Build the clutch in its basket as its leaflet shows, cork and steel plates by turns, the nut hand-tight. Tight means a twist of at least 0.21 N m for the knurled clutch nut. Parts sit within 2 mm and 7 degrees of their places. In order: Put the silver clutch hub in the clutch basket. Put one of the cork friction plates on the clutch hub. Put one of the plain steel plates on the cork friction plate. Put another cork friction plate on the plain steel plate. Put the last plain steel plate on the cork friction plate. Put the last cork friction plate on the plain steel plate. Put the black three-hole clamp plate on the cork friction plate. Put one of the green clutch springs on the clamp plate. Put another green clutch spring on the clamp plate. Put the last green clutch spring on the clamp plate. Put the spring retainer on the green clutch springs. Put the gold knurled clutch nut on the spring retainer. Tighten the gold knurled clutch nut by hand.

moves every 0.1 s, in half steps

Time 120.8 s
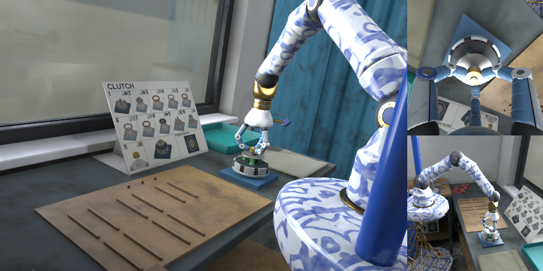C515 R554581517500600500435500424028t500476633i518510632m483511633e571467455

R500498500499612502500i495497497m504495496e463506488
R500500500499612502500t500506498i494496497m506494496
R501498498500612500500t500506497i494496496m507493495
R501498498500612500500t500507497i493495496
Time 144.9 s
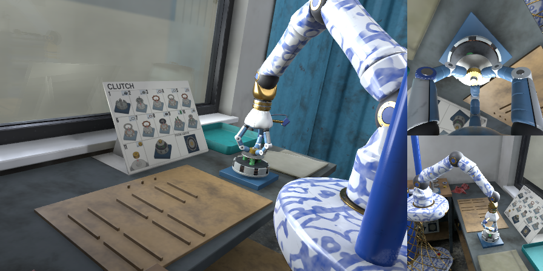C515 R554582517500600500456500410029t500474633i518510633m482510633e573467456

R500500500500542500500t500508497i492496495m508495495
R500500500500568500500t500507497m507495495
R500498500499590502500i492496495m508494495
R500498500499602502500t500507497i491495495m509494494e466504487
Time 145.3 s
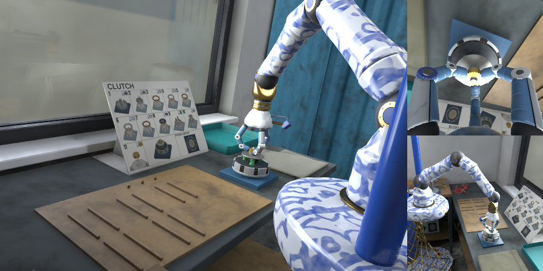C515 R554582517500600500419500441026t500477632i517510631m483510632e570468455

R501498498500606500500t500508496i490494494m511493493
R501498498500608500500t500509496i489494493m512492492
R501500498499608502500t500509495
R501498498499608502500
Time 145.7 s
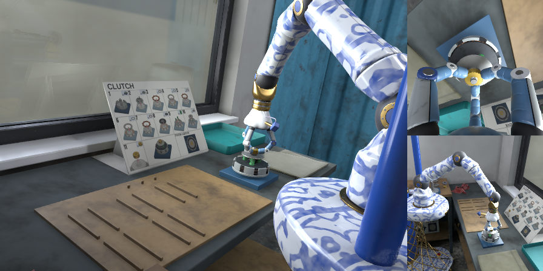C515 R554582517500600500402500519026t500477632i516510631m482511632e562469453

R502498496500608500500e466510487
R502498496500608500500
R500500496499608502500
R500500496499608502500
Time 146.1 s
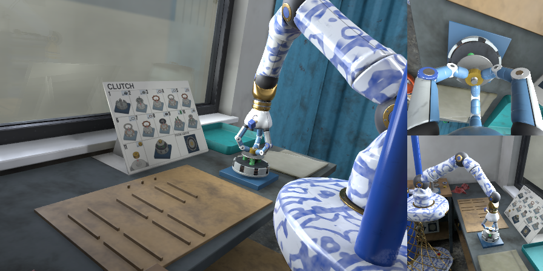C515 R554582517500600500447500585026t500478631i516511632m482511632e556472451

R500500496500608500500e466516487
R498500495500608500500
R498500495499608502500
R498500495499608502500
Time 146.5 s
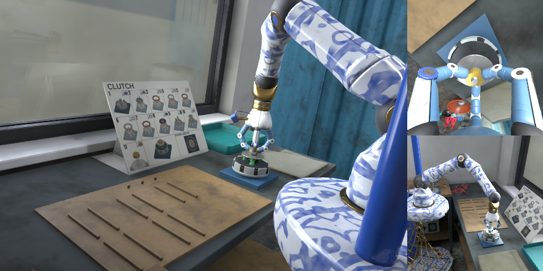C515 R555582518500600500527500596026t500479631i517511632m483512632e550476449

R496500494500608500500e469518486
R496500494500608500500
R496500494499608502500t500506496i488492491m512490491
R496500496499608502500e472524488
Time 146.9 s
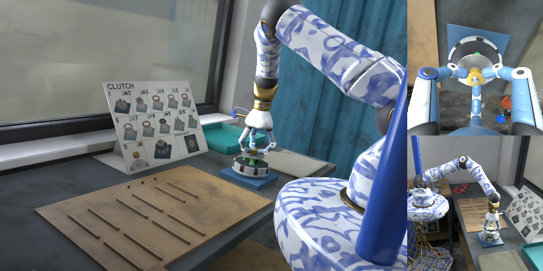C515 R555582517500600500584500554026t500479631i518511632m484513632e544480447

R496500496500608500500
R494500495500608500500t500507496i486495491m510489491
R493500496499608502500
R495500497499608502500i484496492m508487492e479522489
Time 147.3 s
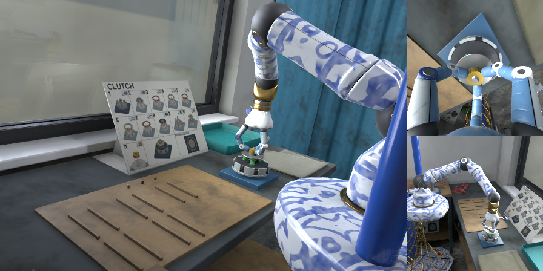C515 R555582517500600500594500466027t500478631i520509632m486514632e540484445

R495500497500610500500
R495500497500604500500
R496500498499578502500i482498491
R496500498499552502500i481498490m506486492
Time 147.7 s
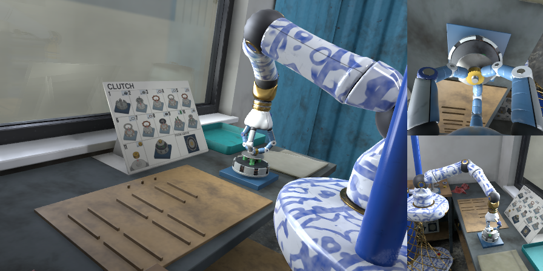C515 R555582517500600500552500415026t500478632i520508632m487514631e536488444

R496500498500540500500
R496500498500538500500i481500491m506487493e489514495
R500500500500488500500
hold
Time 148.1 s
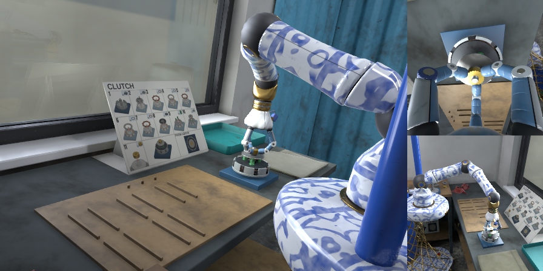C515 R555582517500600500535500406026t500478632i520508632m485511631e536490444

Ri481500490
hold
hold
R496500498500496500500t500504498i491498495m505494496
R496500498500492500500t500501500i499499500m501499500
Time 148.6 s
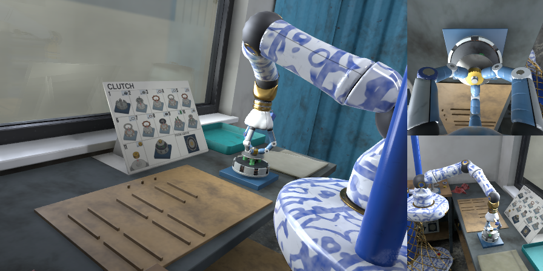C515 R555582517500600500540500408026t500478632i518511632m484510632e536489444

R498500499500490500500t500499500i501500500m499500500
R498500499500488500500t500498500i501500500m499501500
R498500499500480500500t500498499i501501499m498501499
R498500499501468498500t500497500i501501500m498501500
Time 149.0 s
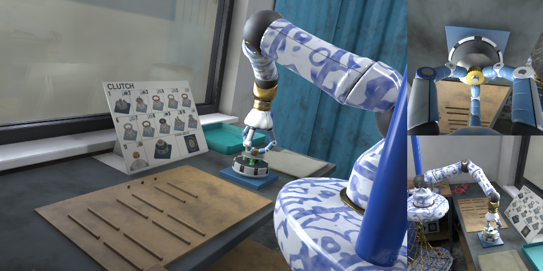C515 R555582517500600500547500412030t500476632i521511633m482511632e536488444

R500500500501444498500t500497500i502501499m497501500
R500500500500420500500t500499500
R500500500500410500500
R500500500501408498500
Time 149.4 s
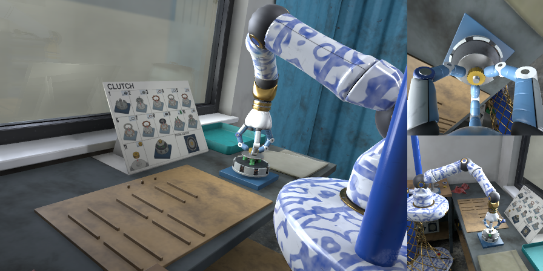C515 R554582517500600500587500451035t500473632i523513632m480512632e539485445

R500498500501408498500
R501500498500408500500e515484505
R500500500500408500500m500501500
R500500500501414498500m499501500
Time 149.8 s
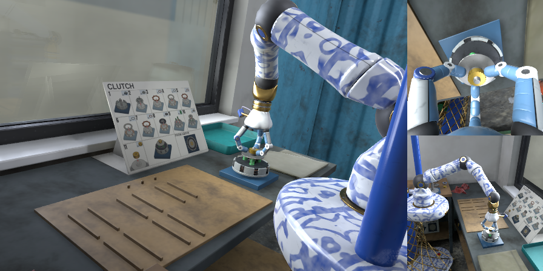C515 R554582517500600500598500520035t500474632i523513632m479513632e543481446

R502498501501448498500
R501498498498482499500t500500501i500500501m498500501
hold
R500500500
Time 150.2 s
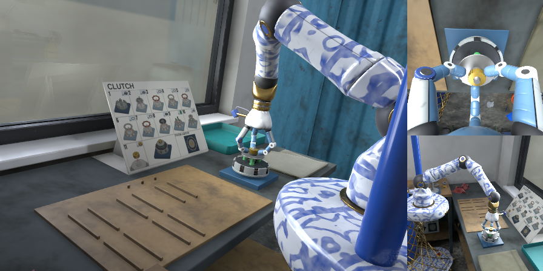C515 R554582517500600500591500542037t500474632i523513633m478513633e544479446

Rt500503500i497499500m502499500
R500500500500504500500t500505500i495498500m504498500
R500500500500508500500t500505500i495498500
R500500500500508500500t500504500i500500499m504497500
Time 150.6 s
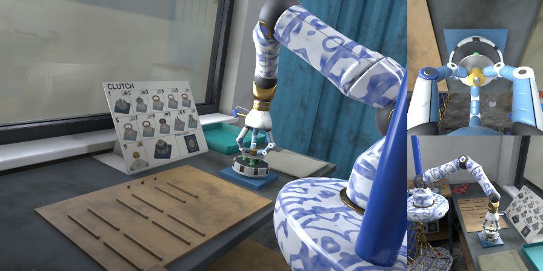C515 R554582517500600500592500539029t500479632i521512633m480511633e544480447

R500500500500508500500t500503500i501501499m500499500
R500500500500508500500t500503500m500500499
R500500500502508501500t500499499i497499498m503498498
R500500500502510501500t500503497i491495496m509495495
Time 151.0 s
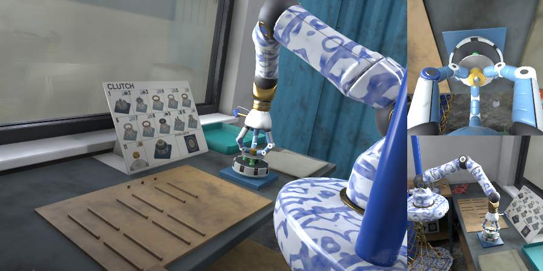C515 R554582517500600500594500533029t500480632i521512632m481511632e544480446

R500498500500512500500t500506495i487493493m513492492
R498498499500522500500
R498498499500538500500t500505497i490496495m510494494
R498498499499566502500t500506496i488496494m510492493e482518495
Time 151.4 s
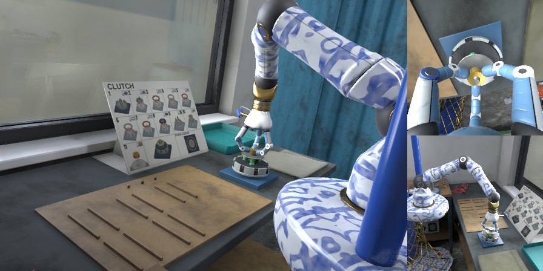C515 R554582517500600500599500510027t500480631i522508632m483513632e543481446

R498500499499588502500t500507496i485497493m511490493
R500500500500574500500t500507496i483498492m511489492
R501498498500550500500i482501492m510487492
R501500498500538500500i482503492m508485492
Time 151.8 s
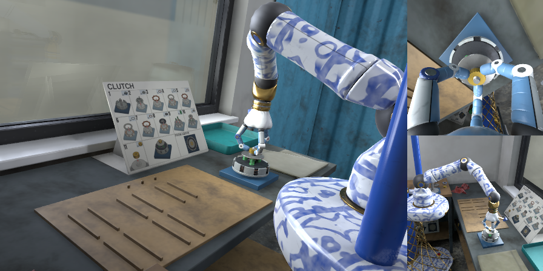C515 R554582517500600500593500462027t500481631i523505632m486516632e539484445

R500500500500496500500i481503491m507483491
Ri481504492
hold
R499500497500500500500t500508496i483502492m508482491
hold
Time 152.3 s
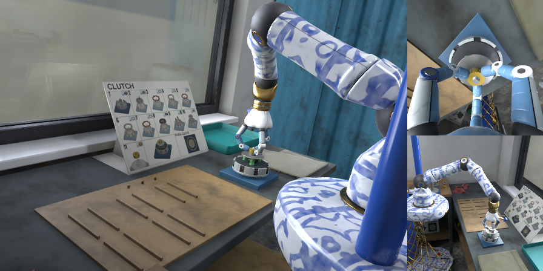C515 R555582517500600500595500468026t500480632i521508632m484514632e540484445

Rt500506497i487500494m507486493
Rt500503499i495500498m503495498
R498498499t500499500i501500500m500501500
R498496499m499501500
Rt500498500i501501500m498501500
R501496498t500497500i501501500m497500500
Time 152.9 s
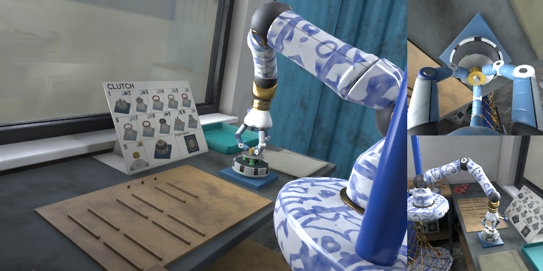C515 R554581517500600500595500468031t500478632i524509633m483516633e540484445

R501494498t500494500i503503500m494502500
R500482500t500492501i506507500m492502500
R502464501i504507500m493500500
R505438494i501504500
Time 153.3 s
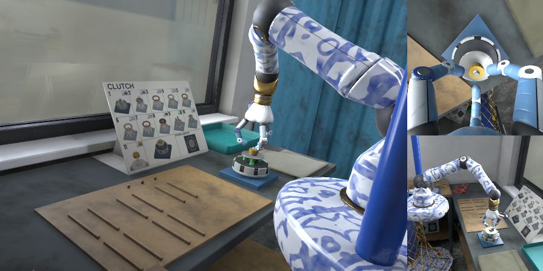C515 R555576517500600500595500468045t500470633i528515633m475517633e540481444

R509420482t500498500
R514416464m499499500e502446456
R518422451e502444447
R515440454e503454454
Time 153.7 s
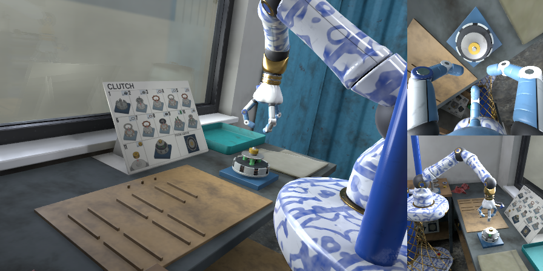C515 R557558509500600501595501468046t500469633i527516633m474515633e541469435

R513462466
R506482483
R503494495
hold
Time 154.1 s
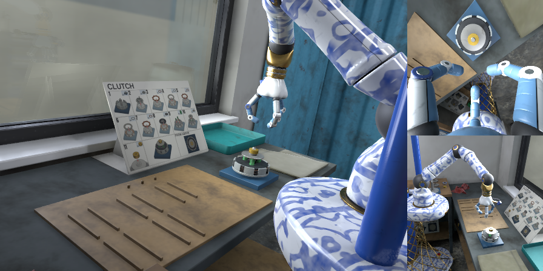C515 R559554506500600501595500468046t500469633i527516633m474515633e542465430

hold
hold
hold
hold
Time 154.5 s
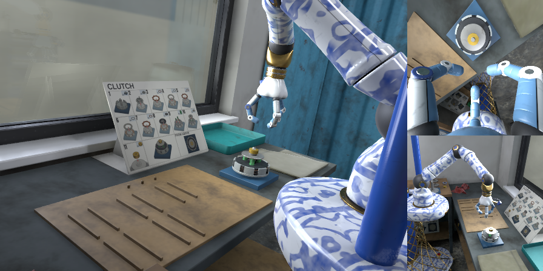C515 R559555506500600500595500468046t500469633i527516633m474515633e542465431

hold
hold
hold
hold
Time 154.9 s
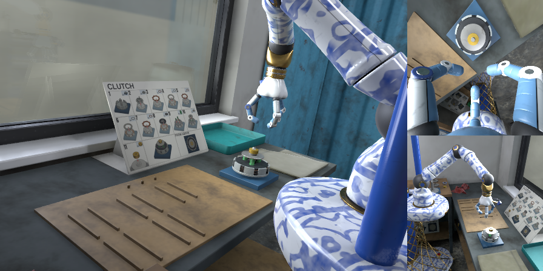C515 R559555506500600500595500468046t500469633i527516633m474515633e542465431

done
